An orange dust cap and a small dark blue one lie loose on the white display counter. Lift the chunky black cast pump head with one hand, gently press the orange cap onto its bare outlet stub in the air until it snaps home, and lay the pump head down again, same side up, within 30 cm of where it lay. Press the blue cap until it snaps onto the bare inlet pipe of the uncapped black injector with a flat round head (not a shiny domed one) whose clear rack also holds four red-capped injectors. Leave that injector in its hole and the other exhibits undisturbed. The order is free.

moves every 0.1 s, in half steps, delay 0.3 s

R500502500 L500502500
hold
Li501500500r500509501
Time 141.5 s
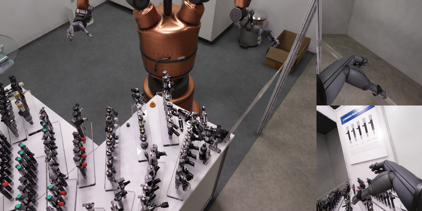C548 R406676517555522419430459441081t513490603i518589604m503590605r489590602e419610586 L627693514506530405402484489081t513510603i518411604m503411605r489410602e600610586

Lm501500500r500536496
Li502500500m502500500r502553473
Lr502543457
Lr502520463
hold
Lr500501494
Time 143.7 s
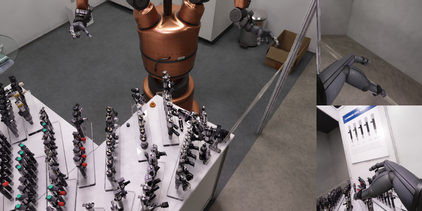C548 R407678516557525422434458438046t513499604i513578605m505537563r491534556e419610585 L626694513505532405402486490078t513505605i520416606m505414605r491466555e600611585

R531534490512474523500t500505500i500495500m500500499 L467532466515518487500
R529534492510474523500t501518496i502482496m501500497r500500498 L469530466515516485500t500501500
R529534490510474523500t500501500i500498500m501500500r501500500 L469530468515516485500
R531534490510472523500t501514496i501485496m500500499r500500499 L467530466515516487500
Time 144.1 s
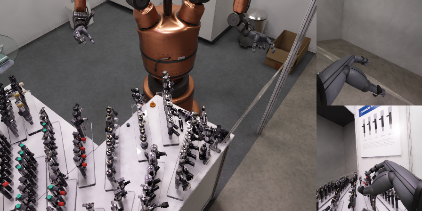C548 R415685514566542437456454423021t513516605i513562605m505537563r491534556e417612583 L619700505497541409400496501081t513508604i520413605m505413605r492466556e601615577

R531534491508472523500t499495501i498507501m500500502r500500501 L469530466515516487500
R531536491508474525500i499507501 L469530466515516487500
R531536491510474523500m500500501 L469528464513516487500
R531536491508474523500 L469528464513516487500
